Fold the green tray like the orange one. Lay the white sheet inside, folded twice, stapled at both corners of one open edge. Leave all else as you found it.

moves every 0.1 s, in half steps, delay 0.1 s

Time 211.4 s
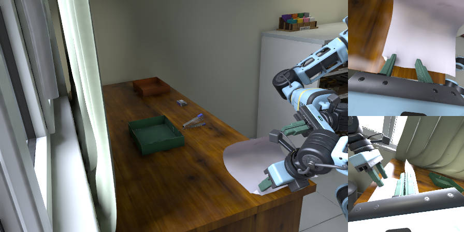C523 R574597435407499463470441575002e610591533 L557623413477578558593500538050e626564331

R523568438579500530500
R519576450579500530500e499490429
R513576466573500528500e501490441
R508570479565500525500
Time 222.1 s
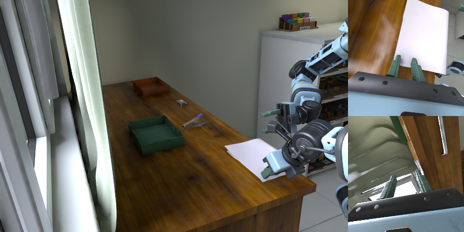C523 R573614487407500463505599488050e644596580 L560623426477579557593500538028e621566335

R468534454558500522500e458514452
R443508465521500508490e461504462
R456474481e470490484
R479454492501500498483
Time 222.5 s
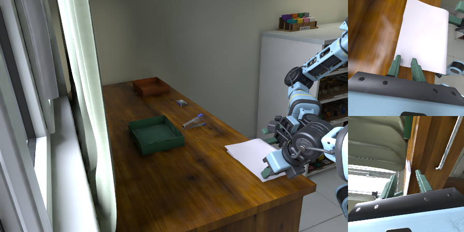C523 R567621477407499463487594532047e635599570 L560623426477579557593500538028e621566335

R470466489
R451494482500500500482
R461512485
R485516494498500499484
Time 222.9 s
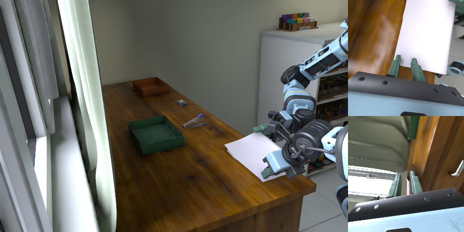C523 R560615474407500463487594532016e630597567 L560623426477579557593500538028e621566335

R500516500
R502514501
hold
R501500498507500503500
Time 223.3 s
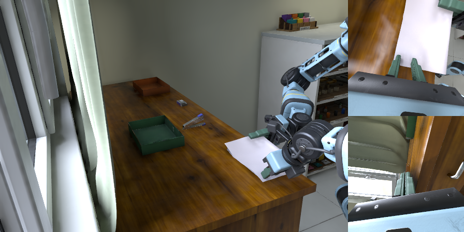C523 R558619474407500463487594531002e630598566 L560623426477579557593500538028e621566335

R505476487537500514500e477482498
R510452474567500526500e458466493
R512440462584500532500e449462483
R518444453587500535500e447464471
